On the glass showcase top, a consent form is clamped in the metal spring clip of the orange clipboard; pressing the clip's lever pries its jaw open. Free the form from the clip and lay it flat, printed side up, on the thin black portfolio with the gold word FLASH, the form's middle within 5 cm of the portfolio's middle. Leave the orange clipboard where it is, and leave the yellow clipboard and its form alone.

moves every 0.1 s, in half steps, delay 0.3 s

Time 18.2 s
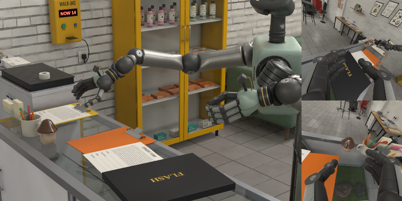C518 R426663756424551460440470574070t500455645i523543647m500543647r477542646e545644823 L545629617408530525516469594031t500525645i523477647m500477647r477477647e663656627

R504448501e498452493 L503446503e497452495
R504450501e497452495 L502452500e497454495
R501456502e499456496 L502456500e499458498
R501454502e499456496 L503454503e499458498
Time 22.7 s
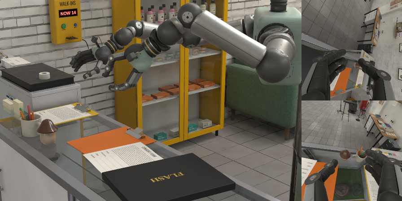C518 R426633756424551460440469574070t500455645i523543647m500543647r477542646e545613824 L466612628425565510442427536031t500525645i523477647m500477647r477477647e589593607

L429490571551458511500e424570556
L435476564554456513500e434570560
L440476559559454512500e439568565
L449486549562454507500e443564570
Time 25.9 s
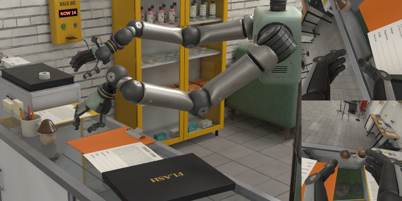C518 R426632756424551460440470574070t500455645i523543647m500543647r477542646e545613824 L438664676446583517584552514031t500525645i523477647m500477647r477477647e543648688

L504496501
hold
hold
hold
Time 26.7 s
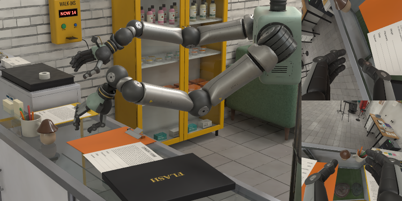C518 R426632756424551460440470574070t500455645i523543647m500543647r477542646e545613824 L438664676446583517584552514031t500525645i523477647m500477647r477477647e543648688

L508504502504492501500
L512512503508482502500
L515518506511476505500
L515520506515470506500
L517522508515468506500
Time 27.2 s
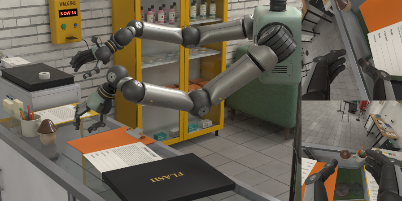C518 R426632756424551460440470574070t500455645i523543647m500543647r477542646e545613824 L439664676446582517584552517031t500525645i523477647m500477647r477477647e544649688

L515522508515470506500
L514524510517470506500
L512524511517470508500
L512524511517470508500
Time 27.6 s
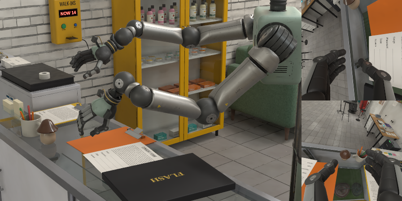C518 R426632756424551460440470574070t500455645i523543647m500543647r477542646e545613824 L441669677440579513576552539031t500525645i523477647m500477647r477477647e552657689

L512522511517468508500
L511522513517468508500
L509520515517470508500
L507520514517472508500e530516472
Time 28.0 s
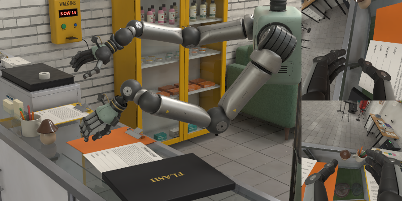C518 R426632756424551460440470574070t500455645i523543647m500543647r477542646e545613824 L443675679433574508562548562031t500525645i523477647m500477647r477477647e561666687

L505520514517472508500
L503520513516470510500
L501520515518470511500
L501520515518470511500
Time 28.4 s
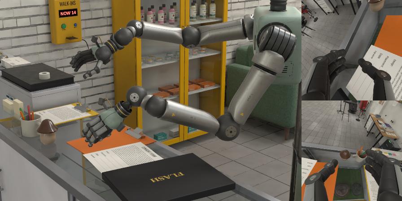C518 R426632756424551460440470574070t500455645i523543647m500543647r477542646e545613824 L444680682428570501542542580031t500525645i523477647m500477647r477477647e570671683

L501520513516472512500
L499520512516472512500
L496520509517472513500
L491526504516476512500
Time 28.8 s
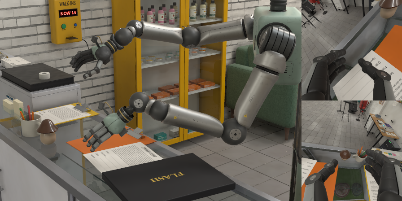C518 R426632756424551460440470574070t500455645i523543647m500543647r477542646e545613824 L444685684424565494520532593031t500525645i523477647m500477647r477477647e575673679

L486528499510482509500
L485528494507488506500
L490524491
L495522495500500500500
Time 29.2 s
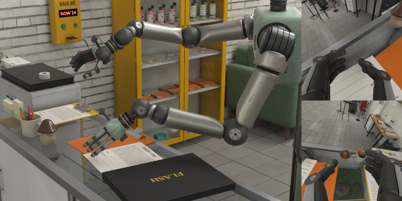C518 R426632756424551460440470574070t500455645i523543647m500543647r477542646e545613824 L442690686421559486498521598031t500525645i523477647m500477647r477477647e576674681

L500516498
L504508501
hold
hold
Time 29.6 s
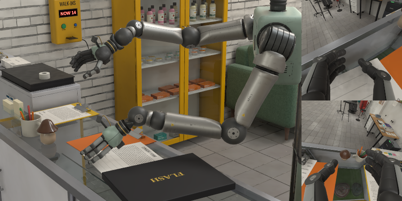C518 R426632756424551460440470574070t500455645i523543647m500543647r477542646e545613824 L439696684420558484493518598031t500525645i523477647m500477647r477477647e575673683

hold
L500502500510494502500
L499506498516488504500
L500508498512490501500
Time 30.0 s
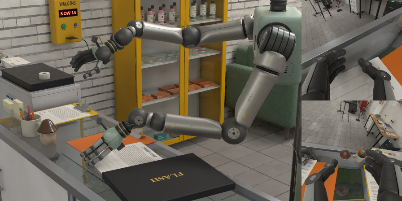C518 R426632756424551460440470574070t500455645i523543647m500543647r477542646e545613824 L439698684420558484493518598031t500525645i523477647m500477647r477476647e575674683

hold
L502510500502500499500
hold
Lr500502500
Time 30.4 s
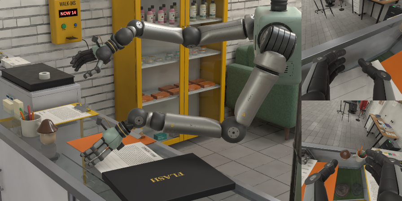C518 R426632757424551460440470574070t500455645i523543647m500543647r477542646e545613824 L439697684420557483487511599031t500525645i523477647m500477647r477476646e575674685

L506510501
L518508509
L534508514e524510496
L546506522r500503500e532512494
L555506526
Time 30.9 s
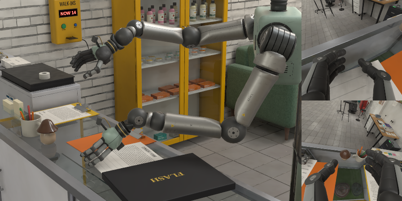C518 R426632756424551460440470574070t500455645i523543647m500543647r477542646e545613824 L439697684420557483487511599031t500525645i523477647m500477647r477476646e575674685

L559508529502502499500
L560508533
L562508534r500504500
L562508534500500498500
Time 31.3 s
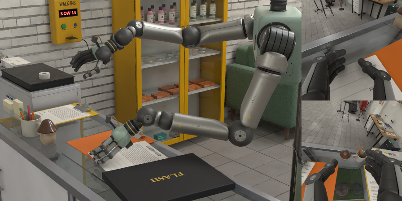C518 R426632756424551460440470574070t500455645i523543647m500543647r477542646e545613824 L449697689420557484487510599031t500525645i523477647m500477647r477475647e582676684

L564508532500502498500
L564508532e539508493
L564508534e537506493
L560504531r500504499
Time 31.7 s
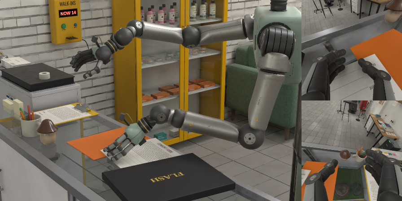C518 R426632756424551460440470574070t500455645i523543647m500543647r477542646e545613824 L461697695419557485489511599031t500525645i523477647m500477647r477476647e592679684

L536488519
L513468507500502500500r500504499
L511456513493510502500r500500499
L521460522484518504500r500498500
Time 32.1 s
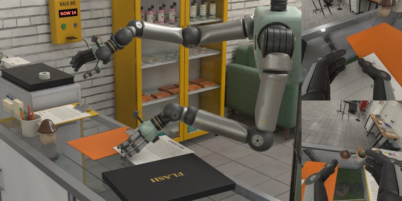C518 R426632756424551460440470574070t500455645i523543647m500543647r477542646e545613824 L473697702420558485489510599031t500525645i523477647m500477647r477477647e600681682

L529468526480522505500
L532474529478524507500r500498501
L532478530475524508500e509496465
L530482530475524508500e507494465
